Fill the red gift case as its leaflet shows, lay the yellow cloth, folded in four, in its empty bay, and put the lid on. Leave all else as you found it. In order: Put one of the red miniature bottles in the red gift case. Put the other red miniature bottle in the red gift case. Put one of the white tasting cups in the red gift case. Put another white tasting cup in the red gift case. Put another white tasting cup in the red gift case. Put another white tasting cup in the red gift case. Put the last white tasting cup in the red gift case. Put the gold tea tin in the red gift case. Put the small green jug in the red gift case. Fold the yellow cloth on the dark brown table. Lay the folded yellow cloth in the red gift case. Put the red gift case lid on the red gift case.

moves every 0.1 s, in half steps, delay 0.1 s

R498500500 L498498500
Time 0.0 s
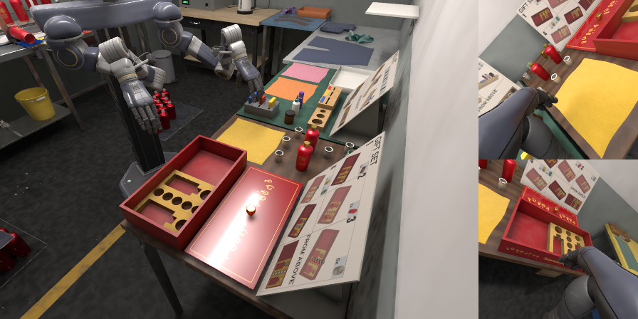C542 R423620433500600500563500423096t515488623i521606624m504606625r487607622l472604602e407615511 L508625493500600500437500577096t515512623i521394624m504394625r487393622l472396602e483626570

R498494500 L498494500
R496482500e500482498 L496480500e500482500
R496466500e500466500 L496464500e498466500
R496454500e500456498 L496452502e500456498
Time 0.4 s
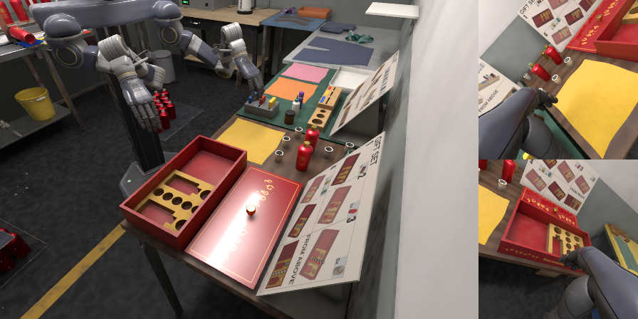C542 R423615433500600500563500423096t515488623i521606624m504606625r487607622l472604602e407611511 L508621493500600500437500577096t515512623i521394624m504394625r487393622l472396602e483622570

R496446502e504452496 L496446502e504452496
R498448500e504452496 L498450500e504452498
R498456500e502456500 L498456498e502456500
R498460500e500460500 L498458500e500460500
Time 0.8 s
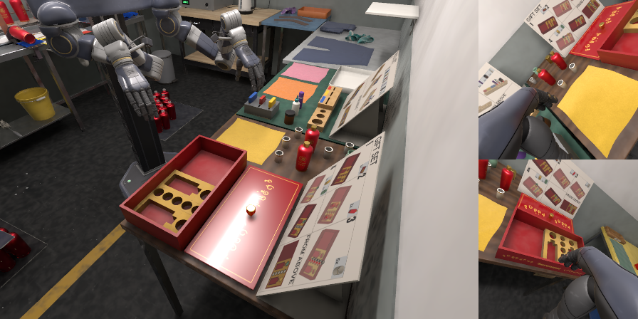C542 R423606433500600500563500423096t515488623i521606624m504606625r487607622l472604602e407603510 L508612493500600500437500577096t515512623i521394624m504394625r487393622l472396602e483614569

R498460500e500462500 L498458500e500460500
R496464500e498464500 L498464500e496464500
R496478500e494474504 L496476500e492474502
hold
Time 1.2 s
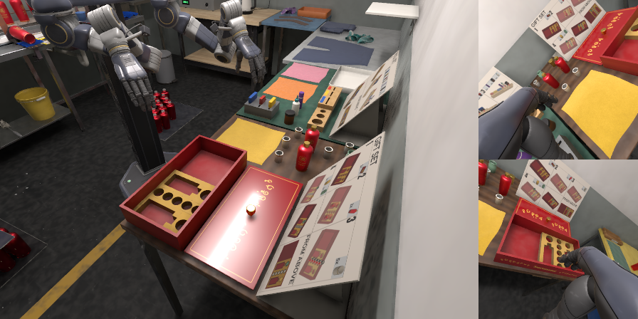C542 R423597433500600500563500423096t515488623i521606624m504606625r487607622l472604602e407593511 L508603493500600500437500577096t515512623i521394624m504394625r487393622l472396602e483604570

hold
R498498500
hold
hold
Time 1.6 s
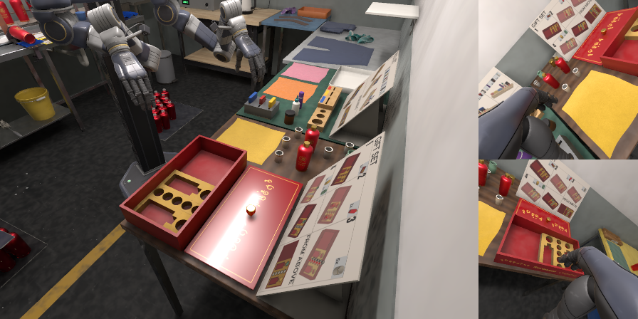C542 R424597433500600500563500423096t515488623i521606624m504606625r487607622l472604602e407593511 L508603493500600500437500577096t515512623i521394624m504394625r487393622l472396602e482604570

B501499501
B506497504
L498498500 B513494508
B522490513
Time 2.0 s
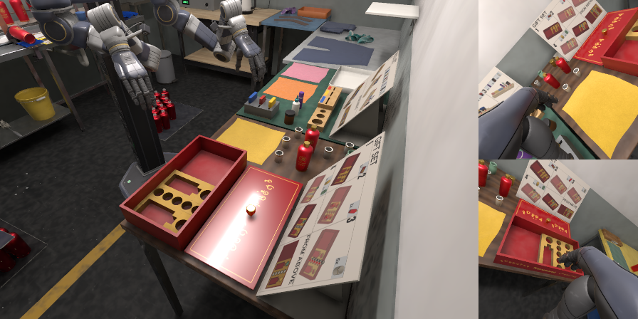C542 R425597432500600500564500423096t515488623i521606624m504606625r487607622l472604602e408593509 L509603493500600500436500577096t515512623i521394624m504394625r487393622l472396602e483604568

B529486518
B536483522
B542480526
B547478529
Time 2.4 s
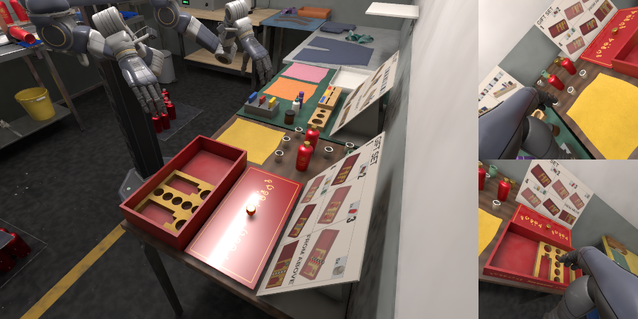C542 R437597419500600500569500428096t515488623i521606624m504606625r487607622l472604602e414593495 L517603485500600500431500572096t515512623i521394624m504394625r487393622l472396602e486604559

B551476532
B554475534
B557474535
B557474535
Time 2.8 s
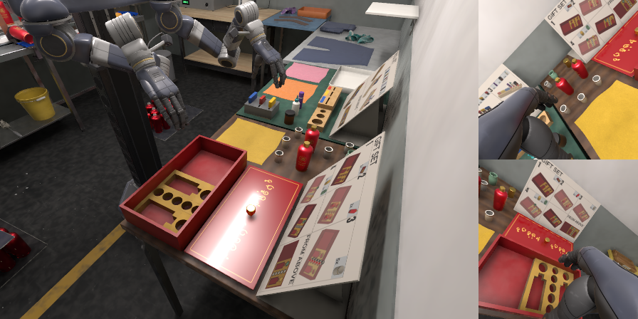C542 R457597401500600500576500435096t515488623i521606624m504606625r487607622l472604602e426593474 L529603475500600500424500565096t515512623i521394624m504394625r487393622l472396602e490604546

B557474535
B555475534
B553476533
B549477530
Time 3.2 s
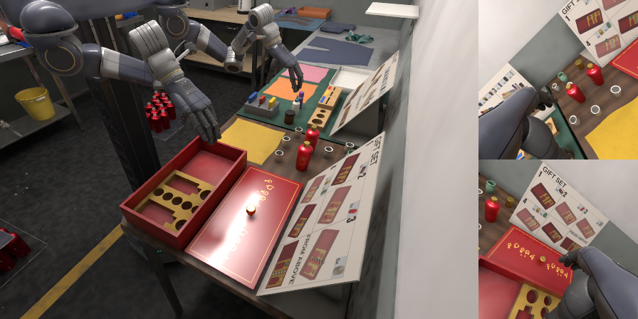C542 R479597385500600500583500444096t515488623i521606624m504606625r487607622l472604602e441593455 L544603466500600500417500556096t515512623i521394624m504394625r487393622l472396602e497604533

B545479528
B539482524
B532485520
B525488516
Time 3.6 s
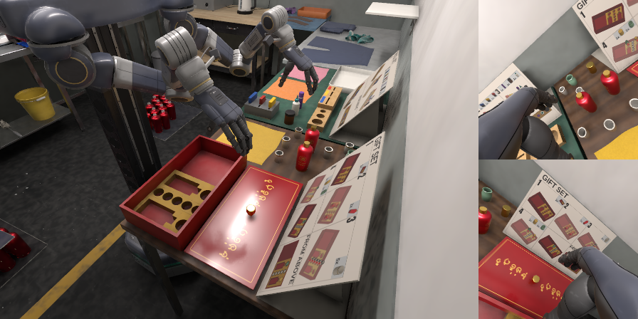C542 R496598375500600500587501450096t515488623i521606624m504606625r487607622l472604602e452593442 L554603461500600500413500550096t515512623i521394624m504394625r487393622l472396602e502604524

B518491512
B510495507
hold
hold
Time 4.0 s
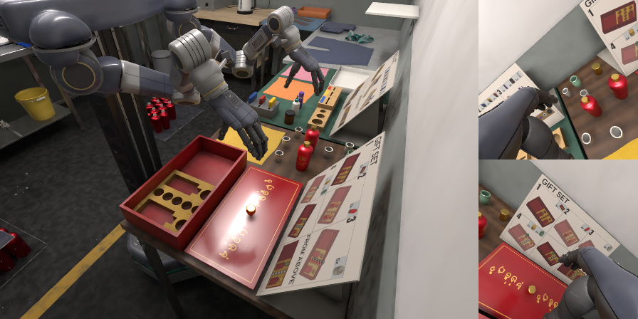C542 R502597373500600500588500452096t515488623i521606624m504606625r487607622l472604602e456593439 L557603460500600500412500548096t515512623i521394624m504394625r487393622l472396602e504604522

hold
hold
Li501500500m501500500r500516501l500505502
Li502500500r500543492l502529507
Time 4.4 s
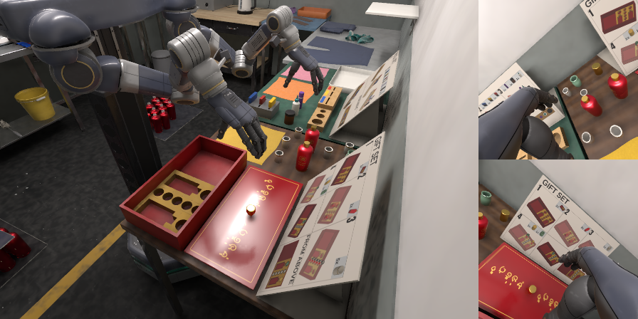C542 R501597373500600500588500452096t515488623i521606624m504606625r487607622l472604602e456593439 L557603460500600500412500548096t515512623i521394624m504394625r488397622l472397603e504604522

Li502500500m502500500r502561465l506557491
Lr503546448l507557463
Ll504531455
Ll500507469
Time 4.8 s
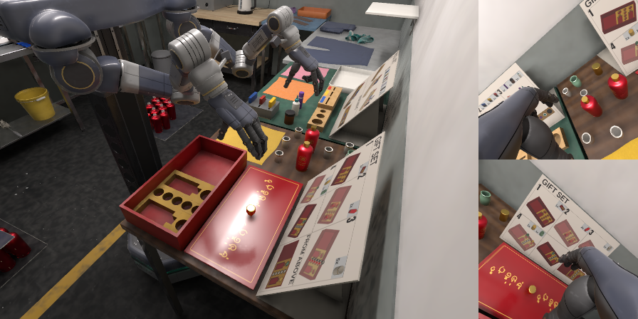C542 R501597373500600500588500452096t515488623i521606624m504606625r487607622l472604602e456593439 L557603460500600500412500548096t515512623i523394624m506394625r490460574l479462573e504604522

Ll500500490
Lr500500496l501499495
hold
Ri501500500m501500500r500484501l500495502 Lr500500498l500500498
